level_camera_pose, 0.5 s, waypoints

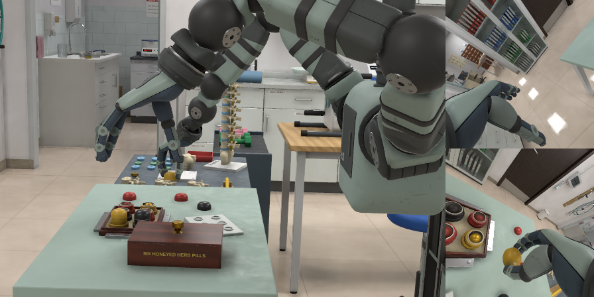R -123 380 1599, 2 100 0, -77 1 64, 32, tips 13 15 105, 20 59 105, 5 59 106, -8 34 50. L -105 173 843, 0 100 0, 100 0 -4, 81, tips 13 10 103, 18 -89 104, 3 -89 105, -11 -90 102. Base. Camera 482, 1 19 98, 100 -3 0
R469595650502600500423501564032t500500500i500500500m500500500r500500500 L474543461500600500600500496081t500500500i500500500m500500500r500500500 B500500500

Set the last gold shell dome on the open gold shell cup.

R456600636502600501423501564017t501511498i500497500m500494499r499502498
